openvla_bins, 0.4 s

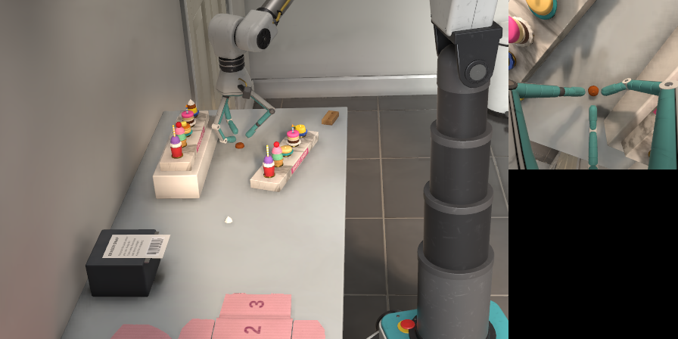R -35 -61 2071, 8 87 49, -99 1 13, 32, tips 0 -22 168, 20 11 168, -20 11 167. Base. Camera 964, -8 -87 -49

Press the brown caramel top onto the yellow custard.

129 140 135 128 128 128 33 128 132 128 124 126 128 132 126 128 128 128 128
